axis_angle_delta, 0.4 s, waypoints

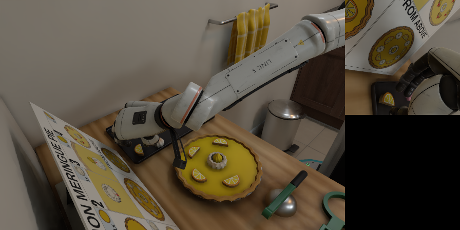R 723 -562 899, -29 -44 -85, 64 -75 17, 34, tips 22 39 177, 30 94 178, 6 94 178, -18 95 173, -39 98 155. Camera 991 -122 1370, -56 -57 -60, -68 73 -6

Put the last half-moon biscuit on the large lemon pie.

position: 0.0 0.1 -1.5; rotation: -0.07 -0.33 0.94 0.2; gripper: 1.7; thumb: 0.0 0.9 -0.1; index: 0.0 -0.9 -0.1; middle: 0.0 -0.8 0.0; ring: 0.0 -0.9 0.0; little: 0.0 -0.9 0.0
